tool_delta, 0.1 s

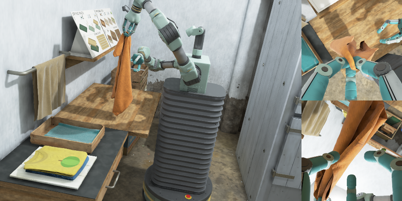R -73 468 1897, -29 28 -92, 95 0 -30, 48, tips 0 -32 147, 28 16 146, -28 16 146. L -116 232 1727, -27 92 28, 20 -23 95, 0, tips 0 9 148, 5 -5 148, -5 -5 148. Base. Camera 1593, 4 35 94, 99 -11 0

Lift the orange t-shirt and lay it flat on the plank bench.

R500500500500500500499t500500500i500500500m500501500 L500501498502499522542t500470479i467521468m534521467 B500500500
